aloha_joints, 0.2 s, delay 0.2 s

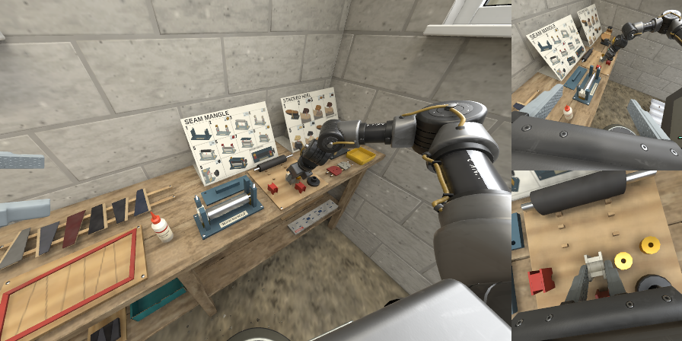R joints 103 48 -120 99 -47 -10 -56, 621 -344 861, 42 11 -90, 25 -97 0, 27. L joints 168 73 -126 141 -34 23 -56, 375 212 1217, 42 -75 -51, -88 -47 -3, 110. Torso joints 671. Base. Head -17 40. Camera 131 -25 1376, 73 -22 -65, -29 -96 0
[2.927, 1.266, -2.205, 2.468, -0.591, 0.400, -0.971, 1.00, 1.796, 0.838, -2.096, 1.727, -0.825, -0.169, -0.973, 0.25, 0.671, 0.000, 0.000, 0.000, -0.297, 0.702]

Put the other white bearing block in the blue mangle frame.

[2.928, 1.267, -2.205, 2.468, -0.592, 0.400, -0.971, 1.00, 1.814, 0.840, -2.090, 1.735, -0.843, -0.160, -0.965, 0.00, 0.671, 0.000, 0.000, 0.000, -0.299, 0.705]
